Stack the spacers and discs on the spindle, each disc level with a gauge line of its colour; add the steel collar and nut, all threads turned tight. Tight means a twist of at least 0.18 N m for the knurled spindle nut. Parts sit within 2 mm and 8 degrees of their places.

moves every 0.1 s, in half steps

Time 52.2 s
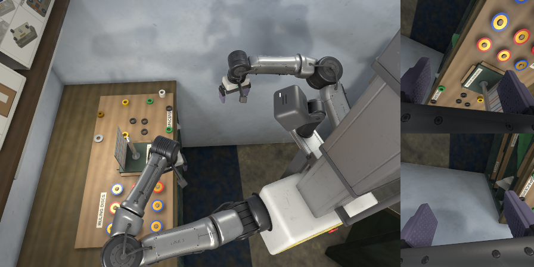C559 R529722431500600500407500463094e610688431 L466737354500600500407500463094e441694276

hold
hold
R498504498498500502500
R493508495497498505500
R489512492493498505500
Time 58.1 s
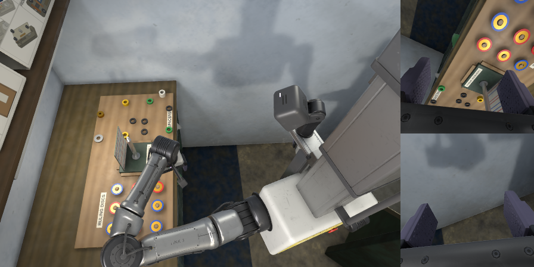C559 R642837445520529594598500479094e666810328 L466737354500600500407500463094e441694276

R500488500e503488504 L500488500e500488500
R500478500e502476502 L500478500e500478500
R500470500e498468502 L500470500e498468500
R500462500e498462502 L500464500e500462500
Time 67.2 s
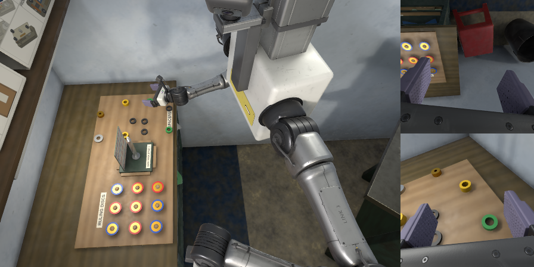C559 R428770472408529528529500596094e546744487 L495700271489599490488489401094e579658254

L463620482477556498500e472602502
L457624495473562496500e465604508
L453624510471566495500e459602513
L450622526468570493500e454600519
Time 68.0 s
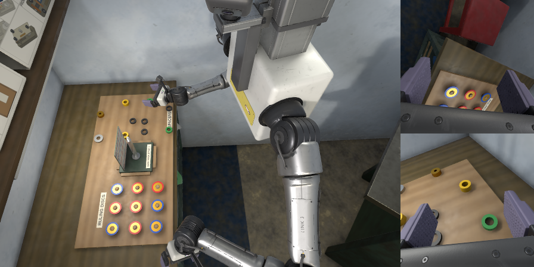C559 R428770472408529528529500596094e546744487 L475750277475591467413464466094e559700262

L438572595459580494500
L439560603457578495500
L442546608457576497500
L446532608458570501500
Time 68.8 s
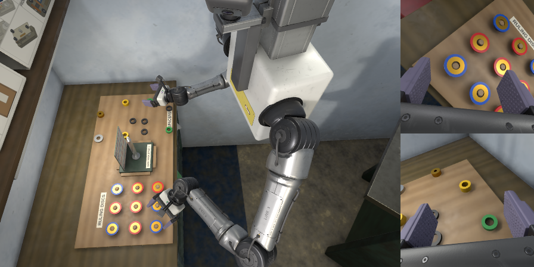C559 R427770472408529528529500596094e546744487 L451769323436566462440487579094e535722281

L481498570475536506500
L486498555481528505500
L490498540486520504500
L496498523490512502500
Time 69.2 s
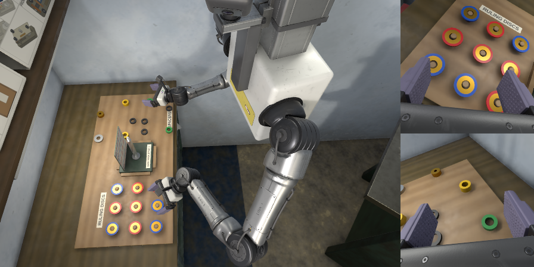C559 R427770472408529528529500596094e546744487 L448769335425558467459499591094e530724286

hold
L500500500
hold
hold
R508504499500500498460 L497506509502504502475
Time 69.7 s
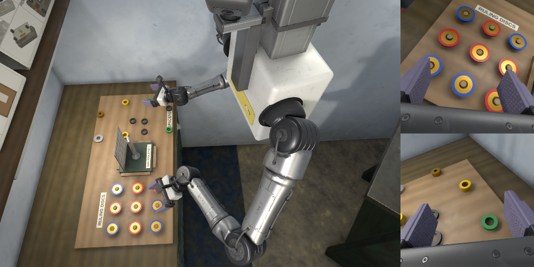C559 R428770472408529528529500596094e546744487 L448768336425557467461500592094e529725286

R518510499499498494460 L495510519502508502500
R532516497496496488460 L493520533500514502500
R544522497495494485500 L491526544498520502500
R556530495495494481460 L487534559499526504500
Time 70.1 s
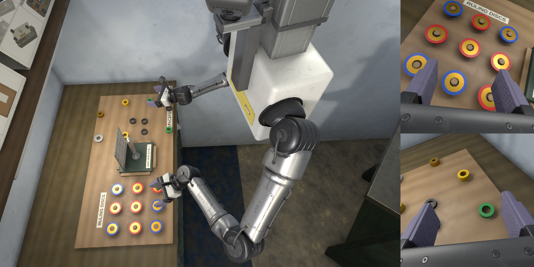C559 R432773472410535525527500596087e550742491 L446771341422556474468500595076e528726289

R562534496495494479467 L486538563499530504500
R558530497495494481500 L487536561499528504500
R550526496495494483500 L490530550501524504500
R536520494498496486500 L492522538500518502500
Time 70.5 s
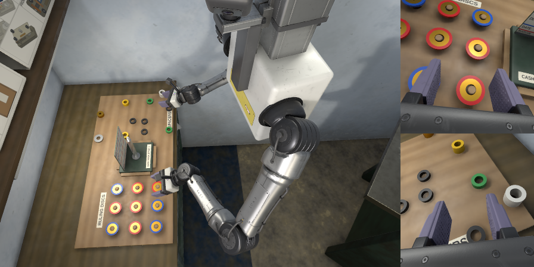C559 R446780471415549519522500598049e556737497 L443780355416553491489500599069e525729294

R524512496499498492500 L496514523500512500500
R510506498499498496500
L500502502
R500500500
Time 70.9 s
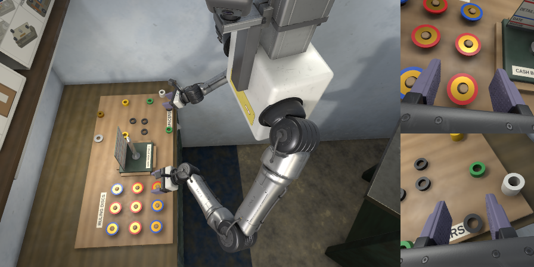C559 R449782471417553518521500598049e557735499 L443782358415553496495500600069e524729296

R500500500 L498500500
hold
R500506500
R500510500
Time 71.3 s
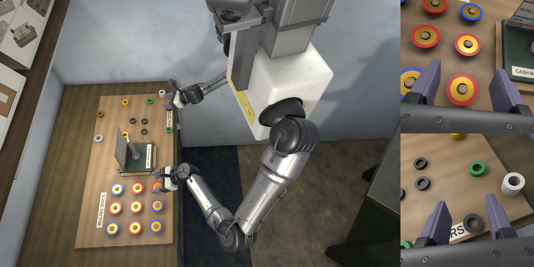C559 R449782471417553518521500598049e558735498 L443782358415553496495500600069e524729296

R500518500
R500524502
R500530500
R500530500
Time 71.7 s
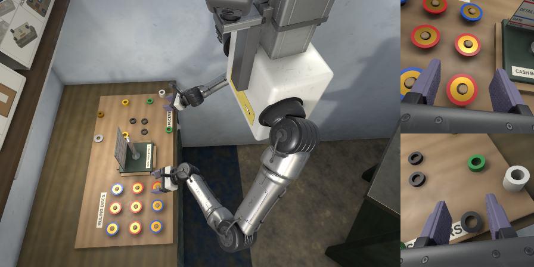C559 R449788471417553518521500598049e557737496 L443782358415553496494500600069e524729296

R500530500
R500526500
R500520500
R500514500
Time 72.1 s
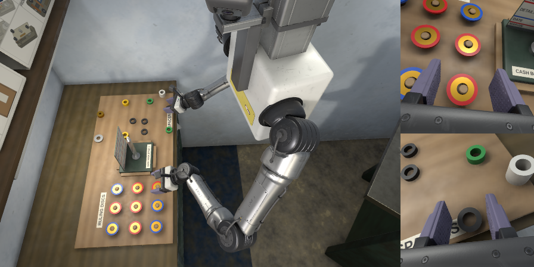C559 R449793471417553518521500598049e557738494 L443782358415553496494500600069e524729296

hold
hold
R500500500500500500480
hold
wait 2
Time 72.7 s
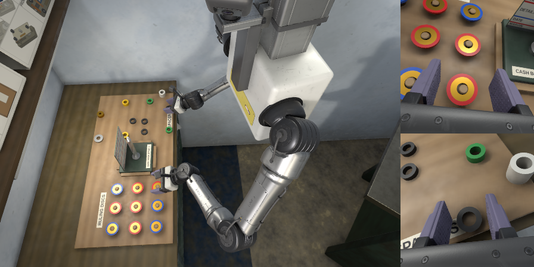C559 R449793471417553518521500598049e557738493 L443782358415553496494500600069e524729296

hold
hold
R500500500500500500493
hold
R500498500
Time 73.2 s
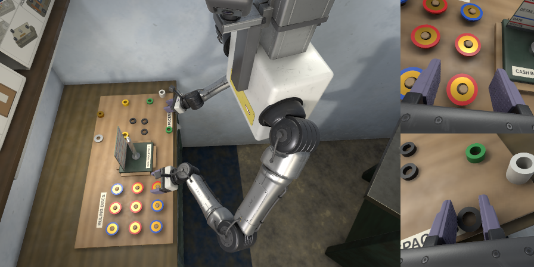C559 R449793471417553518521500598033e557738493 L443782358415553496494500600069e524729296

R500488500
R500476498
R494460487e499498506
R485446470e490504500
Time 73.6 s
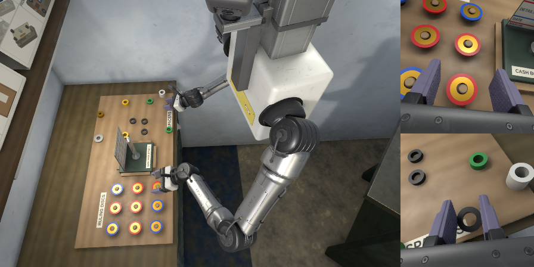C559 R448787469417553518521500598033e557737495 L443782358415553496495499600069e524729296

R473438448e478514487
R467436432
R464440425
R463442423
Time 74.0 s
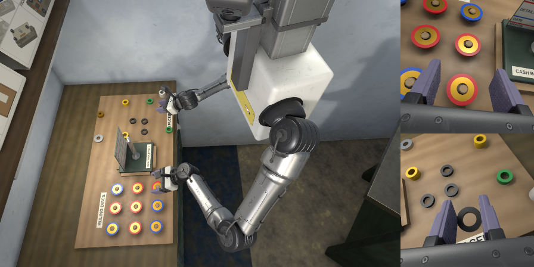C559 R442774454417553518521500598033e551742490 L443782358415553496494500600069e524729296

R461442421500496500500
R461444419498490500500
R461446419498484500500
R462446417500478500500
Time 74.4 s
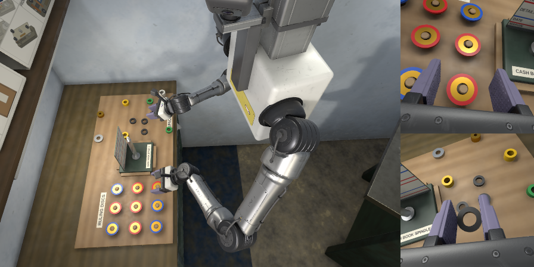C559 R433762437416553510512500599033e539747482 L443782358415553496494500600069e524729296

R460444415500472500500
R460446415500468500500e424510484
R460448417500468500500e422506482
R462450415500468500500e418502479
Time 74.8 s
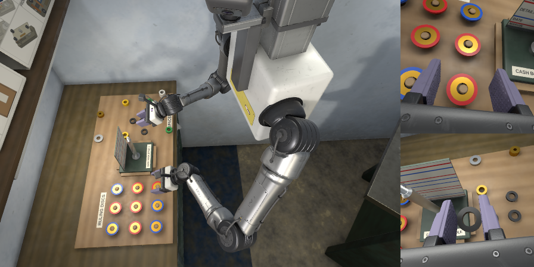C559 R425750419416553491490500599033e522750478 L443782358415553496494500600069e524729296

R460452413500470500500e415498475
R460456415500472500500e418496467
R465462423498478500500
R471474434498484500500
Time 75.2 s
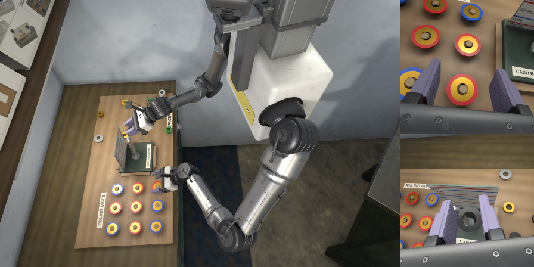C559 R417741401419553476472500596033e505749470 L443782358415553496494500600069e524729296

R478488453
R485498468500496500500
R494502485
R499500496
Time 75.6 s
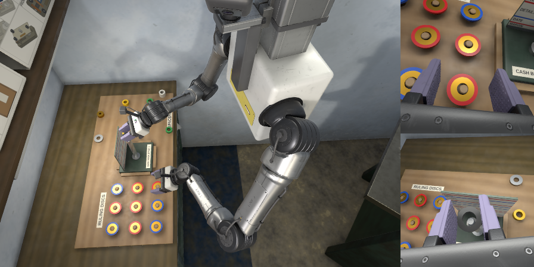C559 R414741395419553474469500595033e500748466 L443782358415553496494500600069e524729296

hold
hold
R500512500 L500502500
R500526500 L500506500
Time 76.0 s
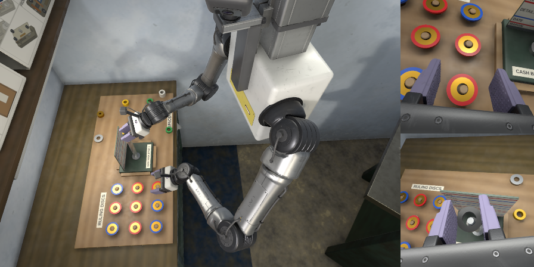C559 R414741395419553473469500595033e500748466 L443782358415553496494500600069e524729296

R500534502e516504501 L500510500
R500538502 L498514500
R502546500 L498518500
R502554500 L500520500
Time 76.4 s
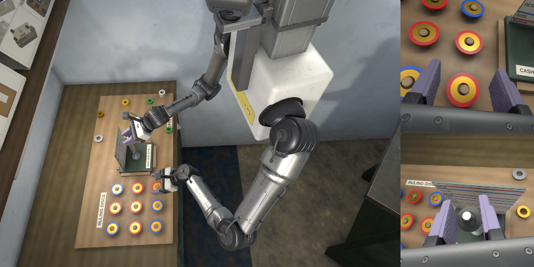C559 R415750395419553474469500595033e503749467 L442785358415553496494500600069e524730297

R500572500 L502520500
R500586500e524506498 L502520500
R500596500e525506492 L500518500
R500596500e522504488 L500516500
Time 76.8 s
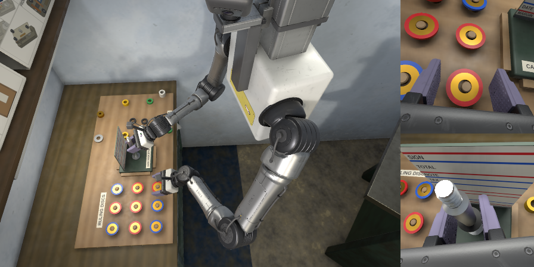C559 R414770395419553474469500595033e508750466 L443789358415553496495500600069e524732299

R500590500 L498510500
R500580500 L500508500500500500479
R500558500
R500536500500500500513
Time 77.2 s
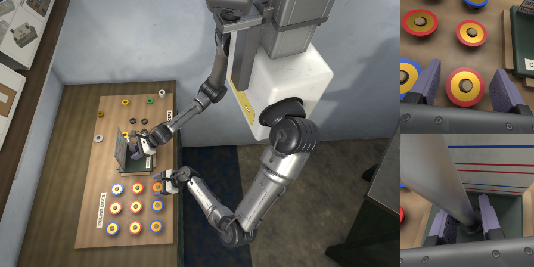C559 R414785395419553474469500595033e511750464 L443791358415553496494500600069e525732300

R500518500
hold
hold
hold
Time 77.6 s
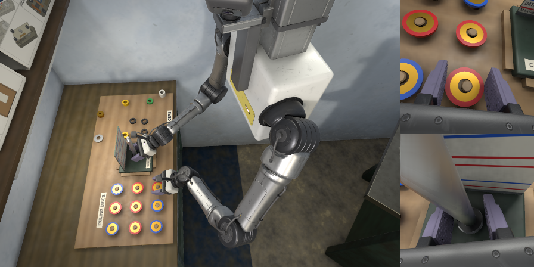C559 R415787395419553474469500595046e511750463 L443791358415553496494500600053e525732300

hold
R502500502 L500498500500500502493
R509498503 L500488500500500500504
R517498507 L500476502
R529496516 L493456507
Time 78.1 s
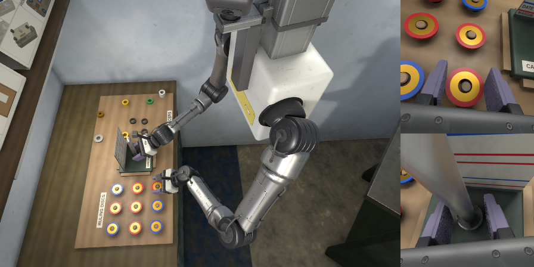C559 R416786396419553474469500595046e512751464 L443789358415553496494500600052e524731299

R539492526 L486442516
R547490539e546500537 L475430532
R548490549500500500504e552498544 L469426546
R549490555 L464424550500502502500
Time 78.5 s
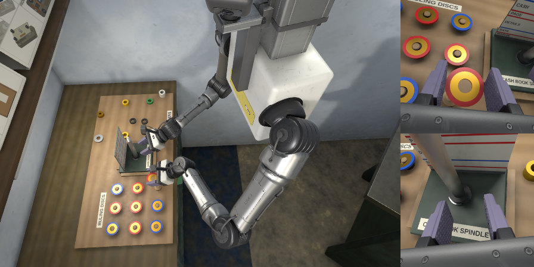C559 R426784404419553474469500595046e522751472 L438774364416553496495500600053e518729299

R545490556 L462424553500504502500
R546492558500502500500 L460424553500508500500
R546494558500504500500 L460426555500514500500
R546496558500506500500 L460426555500518500500
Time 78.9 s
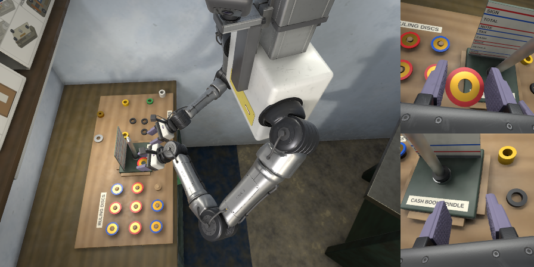C559 R436782416419553475470500595050e532748484 L430758376415553501501500600053e508725304

R546496559500508500500 L460426555500520500500
R546500559500508500500e563480526 L459430559500520500500
R546504558500508500500 L457436562500520500500
R540510548500506500500 L461454557500516500500
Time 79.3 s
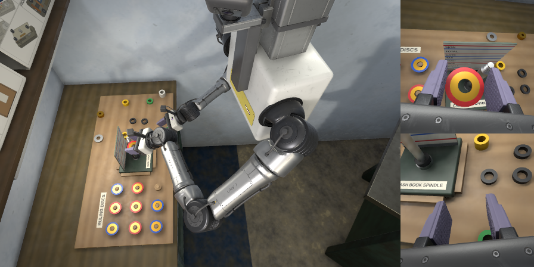C559 R446782429418553479476500597050e544743491 L421743388416553513515500599053e496717309

R533514539500504500500 L464472550500512500500
R520516525 L471494537
R512516512 L483508523
R505510503 L493510509
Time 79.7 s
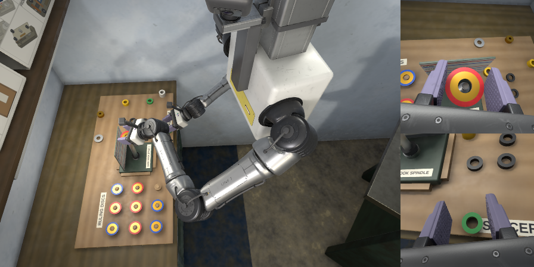C559 R451785435417553481477500597050e550741494 L415740396417553517521500598053e490714316

hold
R500502500 L500500500
hold
L500502500
R500502500 L500512500
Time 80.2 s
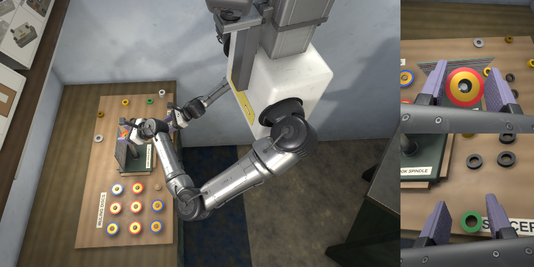C559 R451786435417553481477500597050e551740493 L414741397417553518521500598053e490715316

R498504500 L498524500
R498508500 L500532500
R500512500 L500536500
R500514500 L500542500
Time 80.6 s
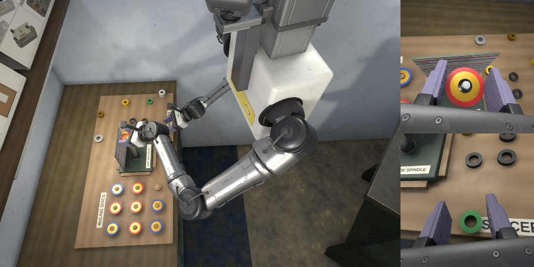C559 R451787435417553481477500597050e551741493 L414747397417553517521500598053e491717317

R500514500 L500550502
R500516500 L500568500
R500516500 L500582500
R498514500 L500592500
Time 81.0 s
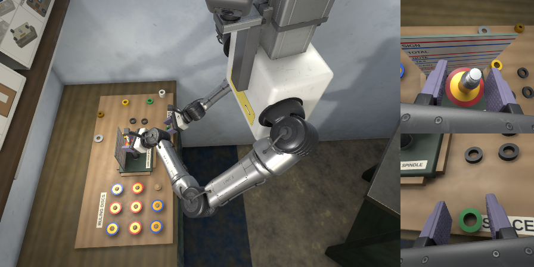C559 R451791435417553481477500597050e551741491 L414762397417553518521500598053e495722321

R498512500 L500592500
R498508500 L500586500
R500504500500500500479 L500576500
R500502502 L500556500
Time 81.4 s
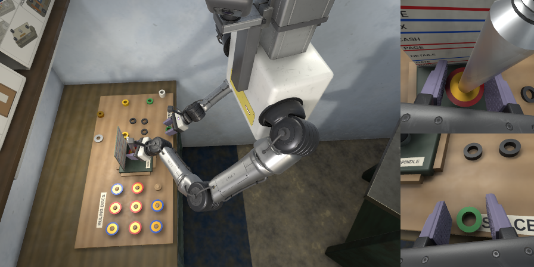C559 R451793435417553481477500597050e551742490 L414780397417553518521500598053e499728328

L500536500500500500512
L500516500
hold
hold
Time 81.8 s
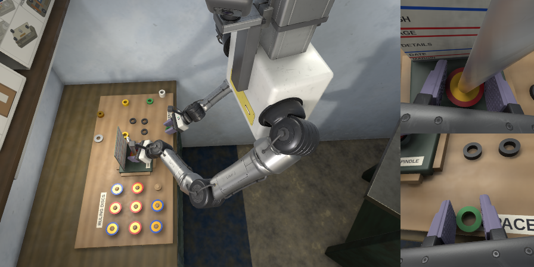C559 R451793435417553481477500597034e551742490 L414785397417553518521500598058e500730330

hold
hold
R500498500500500500493 L502500498
R500488500500500500504 L509498494
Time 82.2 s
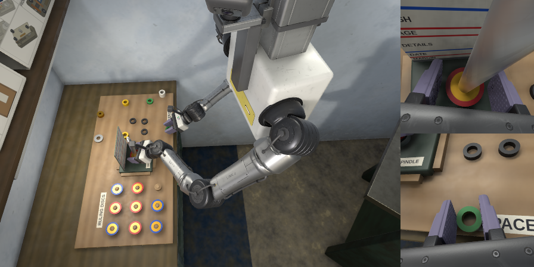C559 R451793435417553481477500597033e551742490 L414785397417553518521500598065e500730330

R498474498 L521496491
R492456489 L533494477
R482442479e481502505 L540492459
R468430465e465510495 L541490439
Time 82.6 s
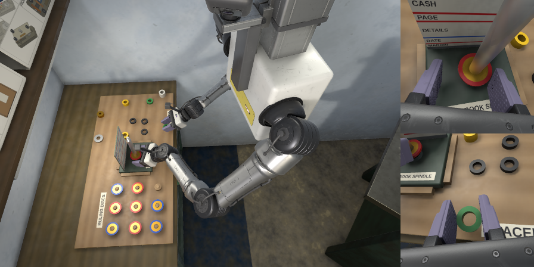C559 R449784433418553481477500597033e548741493 L421784392417553518521500598065e504731322

R458424454e449518488 L541490425500500500504
R451422449e436522480 L537490417
R449424447 L535490415
R449426445500498500500 L533492414500498500500
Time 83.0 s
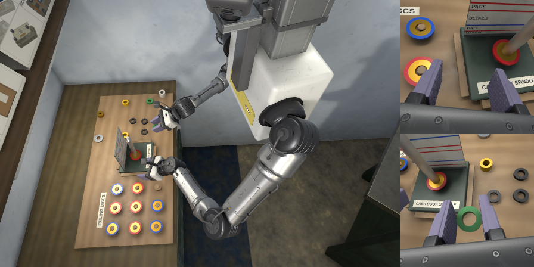C559 R438766421418553481477500597033e536746489 L430781373417553517520500598066e512729305

R448428443500496500500 L530494412500496500500
R448428443500494502500 L530496412500494500500
R448430441500492502500e419512452 L533498414500494500500
R446430442500492500500e418508446 L535500413500492500500
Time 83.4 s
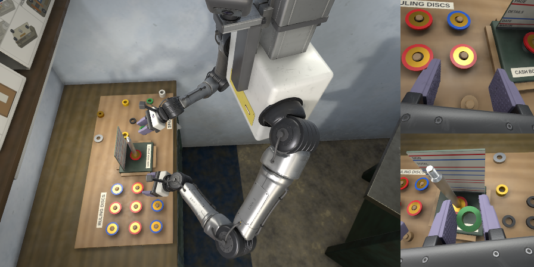C559 R428753411418553478473500596033e519749480 L436781356417553514517500599069e522725291

R446434442500494500500e418502442 L533502414500492500500
R449448445500496500500e427498447 L528508425
R454462453500496500500e439496451 L525514441500496500500
R466480465 L518516461
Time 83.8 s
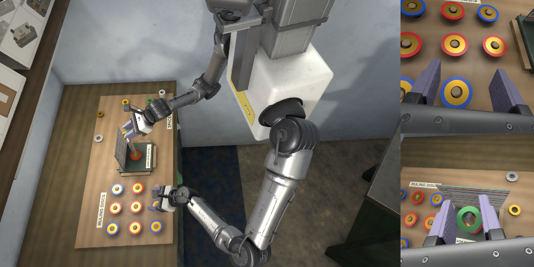C559 R416740398419553474469500595033e503749468 L443782339416553510512500599069e532721282

R478494477 L511516480
R490500489 L505510491
R497500496
hold
hold
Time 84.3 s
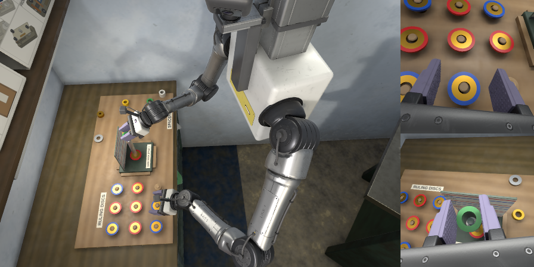C559 R414740396419553474469500595033e500748465 L444784337416553510512500599069e534722281

R500512500 L500504502
R500526500 L498506502
R500534500 L498508502
R500536500 L500510502
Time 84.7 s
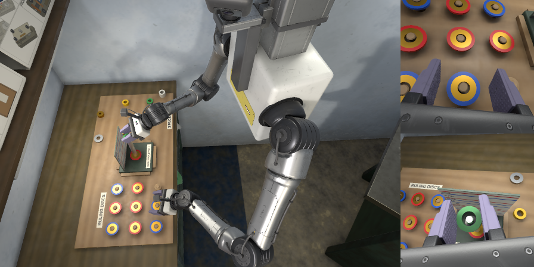C559 R414745395419553474469500595033e501749466 L444785338416553510512500599069e534722282

R500540500 L500512500
R502548502e521504503 L500514500
R500574502500500498500e527506502 L500514500
R500586500e524504500 L502514500
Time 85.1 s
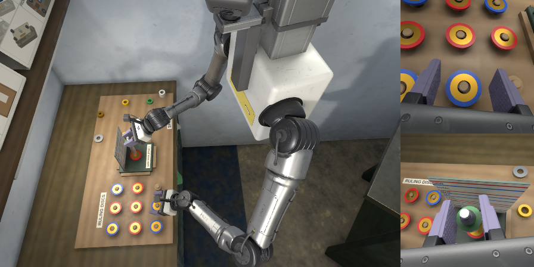C559 R414753395419553474469500595033e505749466 L444788338416553510512500599069e534724283

R500590500e522504498 L500512500
R500590500e519504495 L498510500
R500586500e517504491 L500508500
R500574500e512502488 L500504500500500502479
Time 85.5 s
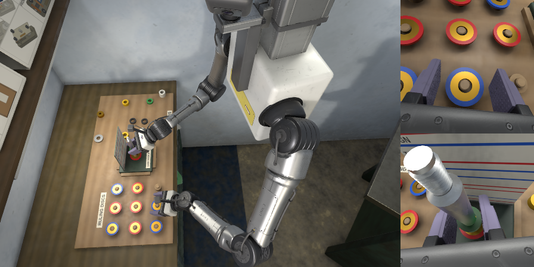C559 R414775395419553474469500595033e510750465 L444790338416553510512500599069e534725284

R500554500 L500502500
R500534500500500500513 L500500500500500500500
R500518500
hold
